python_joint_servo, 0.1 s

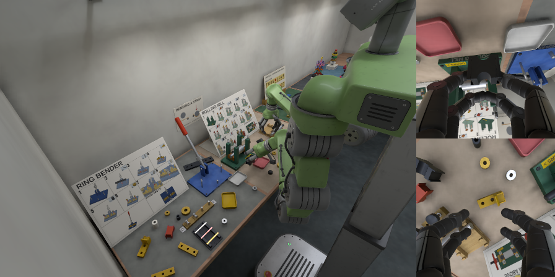R joints 15 -17 74 54 56 -143 -11, 479 -303 109, 0 0 -100, 60 80 0, 52, tips 18 -34 146, 18 34 146, -18 34 146, -18 -34 146. L joints -53 -18 26 108 110 109 93, 430 -29 105, 68 5 -74, 7 99 12, 32, tips 19 21 145, 18 -27 147, -18 -5 140, -18 5 140. Torso joints 742. Base. Camera -61 698 841, 61 -55 -58, -71 -71 -7
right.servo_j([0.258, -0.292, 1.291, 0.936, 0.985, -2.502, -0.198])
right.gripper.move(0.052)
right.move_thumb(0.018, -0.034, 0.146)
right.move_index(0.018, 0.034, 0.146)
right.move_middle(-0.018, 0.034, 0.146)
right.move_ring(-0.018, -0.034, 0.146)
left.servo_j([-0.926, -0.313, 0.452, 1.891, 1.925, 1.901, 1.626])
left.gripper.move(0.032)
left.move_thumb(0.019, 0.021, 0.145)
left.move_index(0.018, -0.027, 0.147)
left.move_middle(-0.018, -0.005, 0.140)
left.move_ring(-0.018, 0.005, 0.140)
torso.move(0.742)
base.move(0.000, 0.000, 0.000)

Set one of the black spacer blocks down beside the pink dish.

right.servo_j([0.258, -0.293, 1.291, 0.937, 0.985, -2.502, -0.198])
right.gripper.move(0.053)
right.move_thumb(0.018, -0.035, 0.146)
right.move_ring(-0.018, -0.035, 0.146)
left.servo_j([-0.932, -0.304, 0.370, 1.850, 1.986, 1.773, 1.752])
left.gripper.move(0.017)
left.move_thumb(0.018, -0.011, 0.130)
left.move_index(0.018, 0.027, 0.113)
left.move_middle(-0.018, 0.022, 0.122)
left.move_ring(-0.018, -0.022, 0.122)
